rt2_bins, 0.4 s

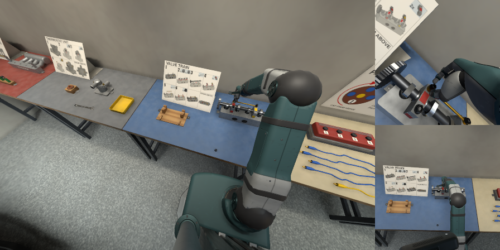R 699 32 147, 4 0 -100, 100 2 4, 8, tips 12 30 124, 20 61 125, 6 45 65. Base. Camera 8 191 780, 52 14 -84, 26 -97 0

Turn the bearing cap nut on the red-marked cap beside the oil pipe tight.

0 128 128 128 128 128 128 255 128 137 128 129 120 127 128 128 130 128 128 128
